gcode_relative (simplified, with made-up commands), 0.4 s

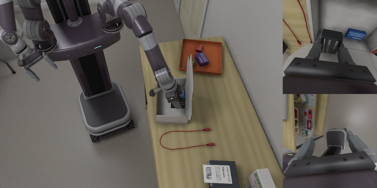R 270 -210 257, 28 32 -91, 12 -95 -30, 94. L 592 346 118, 16 33 -93, -91 42 -1, 47. Base. Camera 1128 -5 1115, -54 17 -83, 36 93 -5

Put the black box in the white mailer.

T1 G91 G1 X0.8 Y0.0 Z-0.2
T2 G91 G1 X4.0 Y6.7 Z-54.4 A0.0 B0.0 C0.0 S42.7
